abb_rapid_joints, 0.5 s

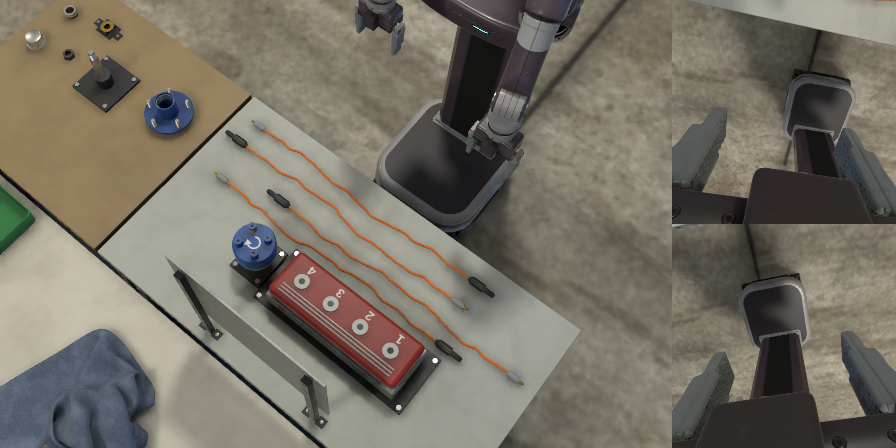R joints -18 5 15 124 0 36 18, 331 -102 367, 0 0 -100, 0 -100 0, 94. L joints 15 21 16 106 0 37 -15, 416 286 327, 0 0 -100, 0 -100 0, 94. Torso joints 888. Base. Camera 1275 555 1852, -31 -26 -91, -63 78 -1
T_ROB_R: MoveAbsJ [-17.8,5.1,14.5,124.0,0.0,36.4,17.9], vmax, fine, tool0;
T_ROB_R: g_MoveTo 94.0;
T_ROB_L: MoveAbsJ [15.3,21.4,16.0,105.7,0.0,37.0,-15.3], vmax, fine, tool0;
T_ROB_L: g_MoveTo 94.0;
Set_torso [888.4];
Set_base [0.0,0.0,0.0];

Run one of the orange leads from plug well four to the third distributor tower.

T_ROB_R: MoveAbsJ [-17.9,5.2,14.5,124.0,0.0,36.4,17.9], vmax, fine, tool0;
T_ROB_L: MoveAbsJ [15.2,21.4,16.0,105.7,0.0,37.0,-15.2], vmax, fine, tool0;
Set_base [91.3,36.5,-0.2];
